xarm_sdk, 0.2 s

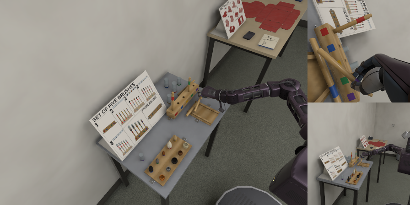R 653 -190 91, 56 -20 -80, 78 45 44, 7, tips 13 30 104, 20 49 105, 6 49 106, -8 34 48, -18 34 44. Base. Camera 212 546 1058, 49 -40 -77, -69 -72 -7
arm.set_servo_cartesian([652.7, -189.9, 91.2, 151.4, 24.0, 107.6])
arm.set_gripper_position(72)
arm.move_thumb(13.1, 29.6, 104.5)
arm.move_index(20.2, 49.0, 105.1)
arm.move_middle(5.5, 49.0, 105.6)
arm.move_ring(-8.1, 34.3, 47.9)
arm.move_little(-18.1, 34.5, 43.7)
base.move(0.0, 0.0, 0.0)

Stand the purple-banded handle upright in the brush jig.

arm.set_servo_cartesian([663.8, -198.7, 107.9, 148.2, 33.0, 110.1])
arm.set_gripper_position(0)
arm.move_thumb(14.4, 43.8, 99.3)
arm.move_index(18.9, 42.1, 102.5)
arm.move_middle(4.9, 41.1, 102.2)
arm.move_ring(-8.2, 34.0, 48.3)
arm.move_little(-17.8, 34.6, 43.6)
